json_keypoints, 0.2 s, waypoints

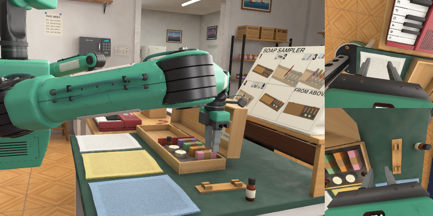R 627 -198 106, 1 1 -100, -1 -100 -1, 34. L 346 393 144, 0 0 -100, 100 -1 0, 51. Base. Camera 153 -957 379, 36 92 -17, 93 -36 5
{"right": {"points": [626.0, -198.9, 226.4, 627.5, -170.9, 106.6, 627.1, -224.9, 106.2]}, "left": {"points": [345.2, 393.4, 264.5, 381.1, 392.5, 144.6, 310.3, 393.5, 144.3]}, "base": [0.0, 0.0, 0.000]}

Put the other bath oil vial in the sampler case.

{"right": {"points": [632.7, -244.2, 225.6, 634.1, -216.6, 105.7, 633.6, -270.6, 105.4]}, "left": {"points": [345.4, 393.4, 264.5, 381.2, 392.7, 144.6, 310.5, 393.7, 144.3]}, "base": [-0.1, 0.0, 0.000]}
